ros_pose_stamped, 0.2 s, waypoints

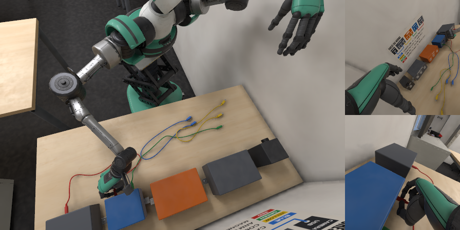R 469 -669 773, 28 -14 -95, -45 -90 0, 1, tips 18 35 107, 20 56 110, 6 46 62, -10 44 55, -23 42 51. L 594 -11 1220, 4 -7 -100, -61 79 -8, 96, tips 15 12 123, 21 -106 124, 4 -106 125, -13 -107 122, -28 -104 102. Base. Camera 616 -535 1516, -25 37 -90, 75 66 6
right_pose: {position: {x: 0.4687, y: -0.6691, z: 0.7726}, orientation: {x: 0.961, y: -0.226, z: 0.156, w: 0.038}}
right_gripper: {position: 0.0011}
right_thumb: {thumb_x: 0.0179, thumb_y: 0.0346, thumb_z: 0.1069}
right_index: {index_x: 0.0204, index_y: 0.0557, index_z: 0.1098}
right_middle: {middle_x: 0.0064, middle_y: 0.0457, middle_z: 0.0619}
right_ring: {ring_x: -0.0104, ring_y: 0.0437, ring_z: 0.0552}
right_little: {little_x: -0.0227, little_y: 0.0420, little_z: 0.0506}
left_pose: {position: {x: 0.5944, y: -0.0113, z: 1.2199}, orientation: {x: -0.325, y: 0.945, z: -0.040, w: 0.009}}
left_gripper: {position: 0.0960}
left_thumb: {thumb_x: 0.0151, thumb_y: 0.0120, thumb_z: 0.1231}
left_index: {index_x: 0.0211, index_y: -0.1057, index_z: 0.1242}
left_middle: {middle_x: 0.0040, middle_y: -0.1062, middle_z: 0.1253}
left_ring: {ring_x: -0.0125, ring_y: -0.1069, ring_z: 0.1215}
left_little: {little_x: -0.0281, little_y: -0.1044, little_z: 0.1022}
base: {forward: 0.0000, left: 0.0000, turn_left: 0.000}

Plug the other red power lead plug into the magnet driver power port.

right_pose: {position: {x: 0.4695, y: -0.6693, z: 0.7724}, orientation: {x: 0.961, y: -0.225, z: 0.157, w: 0.038}}
right_gripper: {position: 0.0077}
right_thumb: {thumb_x: 0.0178, thumb_y: 0.0280, thumb_z: 0.1068}
right_index: {index_x: 0.0177, index_y: 0.0631, index_z: 0.1082}
right_middle: {middle_x: 0.0064, middle_y: 0.0452, middle_z: 0.0645}
right_ring: {ring_x: -0.0104, ring_y: 0.0423, ring_z: 0.0575}
right_little: {little_x: -0.0221, little_y: 0.0415, little_z: 0.0515}
left_pose: {position: {x: 0.5950, y: -0.0106, z: 1.2189}, orientation: {x: -0.333, y: 0.942, z: -0.041, w: 0.009}}
base: {forward: -0.0002, left: -0.0002, turn_left: 0.001}
